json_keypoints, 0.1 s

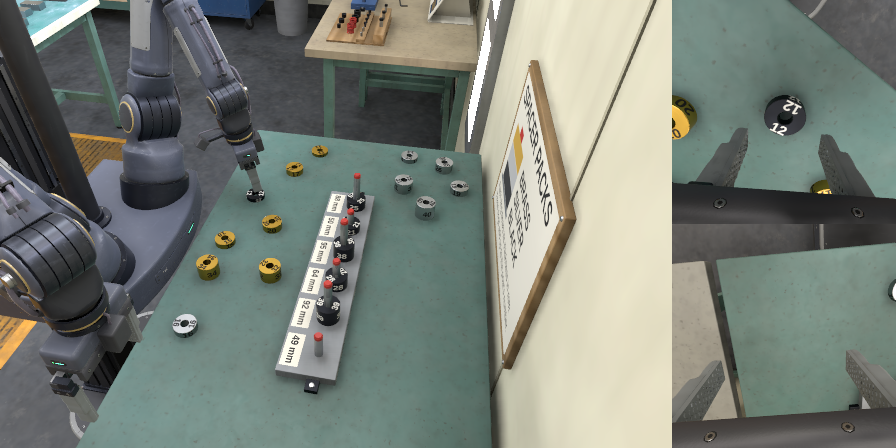R 311 -431 1063, 0 0 -100, 0 100 0, 110. L 291 206 911, 14 8 -99, -50 86 0, 64. Base. Camera 670 -739 1666, -13 73 -67, 98 19 1
{"right": {"points": [311.3, -431.2, 1182.7, 311.0, -496.1, 1062.6, 311.1, -366.1, 1062.8]}, "left": {"points": [274.4, 196.5, 1029.4, 269.5, 241.8, 910.8, 311.7, 169.6, 911.0]}, "base": [0.0, 0.0, 0.000]}

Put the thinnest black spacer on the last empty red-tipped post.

{"right": {"points": [310.9, -431.0, 1182.9, 310.6, -495.9, 1062.8, 310.7, -365.9, 1063.0]}, "left": {"points": [273.9, 196.6, 1001.1, 271.0, 238.5, 882.5, 309.2, 173.2, 882.7]}}
